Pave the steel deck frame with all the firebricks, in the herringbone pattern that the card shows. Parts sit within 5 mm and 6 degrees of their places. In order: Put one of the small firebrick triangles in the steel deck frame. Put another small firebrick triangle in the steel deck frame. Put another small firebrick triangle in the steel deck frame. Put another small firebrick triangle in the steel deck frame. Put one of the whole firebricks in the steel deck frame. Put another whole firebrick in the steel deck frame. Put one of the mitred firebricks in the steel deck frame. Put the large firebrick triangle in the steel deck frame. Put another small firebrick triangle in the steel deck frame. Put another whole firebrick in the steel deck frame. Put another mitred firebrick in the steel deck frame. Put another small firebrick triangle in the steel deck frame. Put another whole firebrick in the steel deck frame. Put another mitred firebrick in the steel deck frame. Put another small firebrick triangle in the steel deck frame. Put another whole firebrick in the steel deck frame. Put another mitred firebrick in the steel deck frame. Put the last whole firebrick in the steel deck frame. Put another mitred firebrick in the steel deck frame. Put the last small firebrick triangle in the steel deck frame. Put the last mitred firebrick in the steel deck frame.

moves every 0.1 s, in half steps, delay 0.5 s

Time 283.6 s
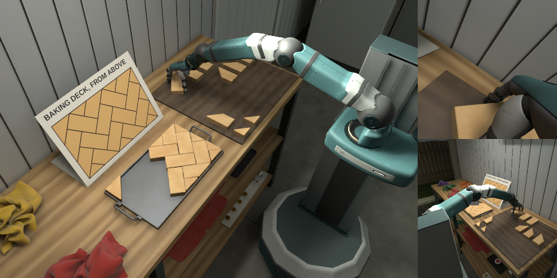C549 R474772561487599489428498570086t512496625i521594628m505599626e573688505

R498500500507486489500
R498500500509482487500i500503499m500502500
R498498500509484489500t501499500i500505499
R498498498507488493500
hold
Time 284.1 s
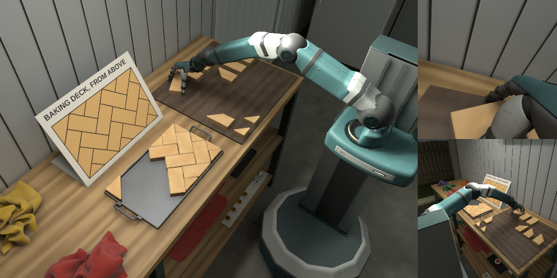C549 R474771561471594483445498583092t514492624i521599626m504600626e574684506

R500500500500498498500
hold
hold
R500500498506490497500t500506500i500494500m500495499
R500500498513480493500t500512500i500487500m500489499
